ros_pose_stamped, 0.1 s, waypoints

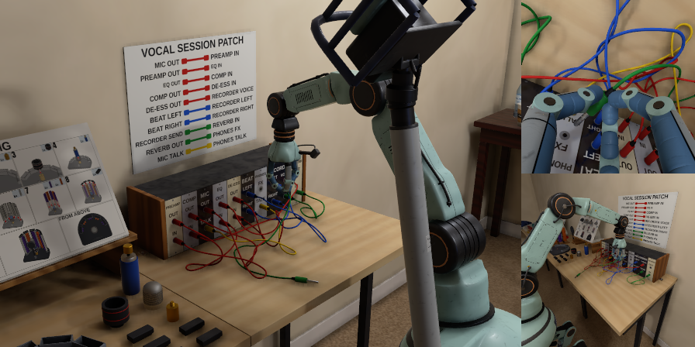R 516 -68 138, -2 1 -100, 4 100 1, 5, tips 0 -15 146, 5 6 144, -6 6 144. Base. Camera -597 1187 782, 65 -68 -33, -72 -69 0
pose: {position: {x: 0.5164, y: -0.0682, z: 0.1375}, orientation: {x: -0.022, y: -1.000, z: -0.003, w: 0.008}}
gripper: {position: 0.0047}
thumb: {thumb_x: 0.0000, thumb_y: -0.0148, thumb_z: 0.1463}
index: {index_x: 0.0053, index_y: 0.0055, index_z: 0.1437}
middle: {middle_x: -0.0061, middle_y: 0.0061, middle_z: 0.1439}
base: {forward: 0.0000, left: 0.0000, turn_left: 0.000}

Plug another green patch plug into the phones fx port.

pose: {position: {x: 0.5558, y: -0.0829, z: 0.1161}, orientation: {x: 0.121, y: -0.993, z: -0.001, w: 0.004}}
gripper: {position: 0.0248}
thumb: {thumb_x: 0.0010, thumb_y: 0.0165, thumb_z: 0.1252}
index: {index_x: -0.0136, index_y: -0.0165, index_z: 0.1237}
middle: {middle_x: 0.0094, middle_y: -0.0185, middle_z: 0.1256}
base: {forward: -0.0001, left: 0.0002, turn_left: 0.000}
